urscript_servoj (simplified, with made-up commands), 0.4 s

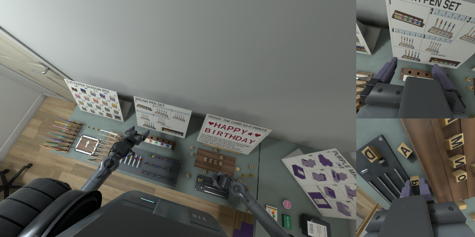R joints -16 47 -47 94 -23 -45 4, 148 -290 30, 0 0 -100, 96 -27 0, 23. L joints -46 22 -1 123 1 -35 21, 312 300 229, 67 0 -74, 0 -100 0, 94. Torso joints 781. Base. Camera 210 14 1006, 30 8 -95, 26 -97 0
right: servoj([-0.2742, 0.8202, -0.8232, 1.6453, -0.4063, -0.7870, 0.0616])
right: rq_move(192)
left: servoj([-0.7966, 0.3775, -0.0246, 2.1528, 0.0123, -0.6173, 0.3702])
left: rq_move(0)
set_torso([0.781])
set_base([0.000, 0.000, 0.0000])

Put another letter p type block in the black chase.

right: servoj([-0.3216, 0.8677, -0.7670, 1.7586, -0.4633, -0.8324, 0.1709])
right: rq_move(213)
